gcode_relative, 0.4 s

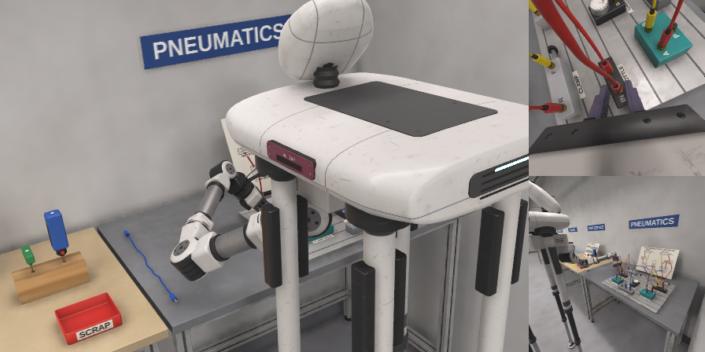R 699 -180 64, -18 -67 -72, -96 27 0, 28. Base. Camera -717 677 892, 79 -47 -39, -53 -85 -6

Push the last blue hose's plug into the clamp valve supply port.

G91 G1 X3.9 Y11.6 Z11.7 A0.5 B-0.2 C-1.0 S31.4
